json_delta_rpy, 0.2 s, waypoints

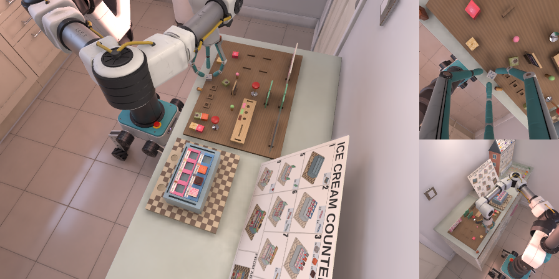R 405 -15 903, 0 -1 -100, 42 -91 1, 36, tips 0 -24 199, 21 12 200, -21 12 199. Base. Camera 695 -618 1615, -22 43 -88, 92 39 -4

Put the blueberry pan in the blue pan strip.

{"arm": {"position": {"x": -0.3, "y": -0.2, "z": -2.9}, "rotation": {"roll": 0.2, "pitch": 0.0, "yaw": 0.0}, "index": {"index_x": -0.3, "index_y": -0.1, "index_z": -0.1}, "middle": {"middle_x": 0.0, "middle_y": -0.1, "middle_z": 0.1}}, "base": {"forward": 0.0, "left": -0.2, "turn_left": 0.0}}
